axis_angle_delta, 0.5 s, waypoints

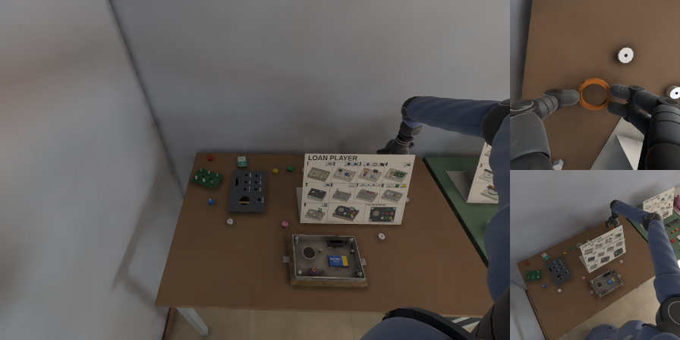R 771 -823 38, 0 0 -100, -100 -5 0, 45, tips 0 -36 161, 15 32 161, -15 32 160. Base. Camera 135 -29 923, 66 -15 -74, -23 -97 -1

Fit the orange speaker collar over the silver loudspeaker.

position: -18.9 -0.9 6.4; rotation: 0.72 0.69 -0.05 0.2; gripper: 3.0; thumb: 0.0 0.6 -0.2; index: 0.0 -0.5 -0.2; middle: 0.0 -0.2 -0.1
